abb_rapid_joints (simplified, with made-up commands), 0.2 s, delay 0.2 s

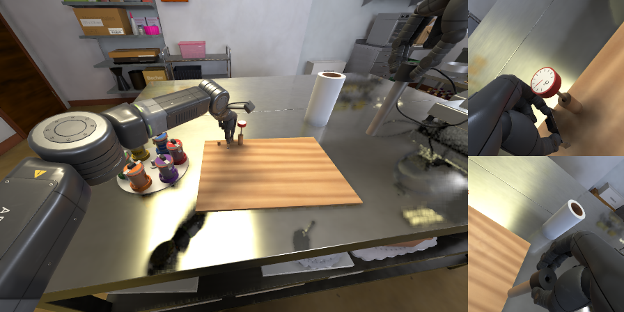R joints 139 53 -78 87 -90 103 -146, 494 -310 344, 0 0 -100, 100 0 0, 23, tips 16 28 124, 24 65 125, 7 67 126, -10 43 56, -22 42 51. L joints 110 7 -102 49 87 -56 30, 720 13 49, -1 0 -100, -96 29 1, 17, tips 15 -24 124, 15 -70 126, 7 -43 74, -10 -40 66, -21 -39 59. Torso joints 175. Base. Head 0 30. Camera 174 -2 414, 76 0 -65, 0 -100 0
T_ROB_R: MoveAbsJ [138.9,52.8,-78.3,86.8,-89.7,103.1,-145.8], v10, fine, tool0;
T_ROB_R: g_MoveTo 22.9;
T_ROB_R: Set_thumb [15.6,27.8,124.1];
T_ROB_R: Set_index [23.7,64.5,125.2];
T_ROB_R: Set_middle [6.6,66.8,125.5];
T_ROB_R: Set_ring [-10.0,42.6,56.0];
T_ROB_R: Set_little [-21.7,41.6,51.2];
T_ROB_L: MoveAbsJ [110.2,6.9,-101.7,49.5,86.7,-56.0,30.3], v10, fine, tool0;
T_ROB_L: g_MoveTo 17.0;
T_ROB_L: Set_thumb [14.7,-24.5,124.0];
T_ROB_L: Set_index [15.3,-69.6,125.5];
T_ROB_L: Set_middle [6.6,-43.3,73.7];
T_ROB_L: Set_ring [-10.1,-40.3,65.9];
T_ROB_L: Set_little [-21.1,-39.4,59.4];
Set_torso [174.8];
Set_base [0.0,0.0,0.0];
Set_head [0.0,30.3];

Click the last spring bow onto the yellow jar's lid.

T_ROB_R: MoveAbsJ [138.9,52.8,-78.3,86.7,-89.7,103.1,-145.8], v10, fine, tool0;
T_ROB_R: g_MoveTo 7.7;
T_ROB_R: Set_thumb [16.9,46.7,118.1];
T_ROB_R: Set_index [22.3,59.0,123.8];
T_ROB_R: Set_middle [5.8,53.6,119.8];
T_ROB_R: Set_ring [-10.1,42.9,55.8];
T_ROB_R: Set_little [-21.2,41.2,51.5];
T_ROB_L: g_MoveTo 8.3;
T_ROB_L: Set_thumb [14.7,-31.5,124.0];
T_ROB_L: Set_index [15.3,-60.6,125.5];
T_ROB_L: Set_middle [6.6,-43.4,74.0];
T_ROB_L: Set_ring [-10.1,-40.3,65.4];
T_ROB_L: Set_little [-21.5,-39.4,58.7];
Set_base [0.0,0.1,0.0];
Set_head [0.1,30.2];
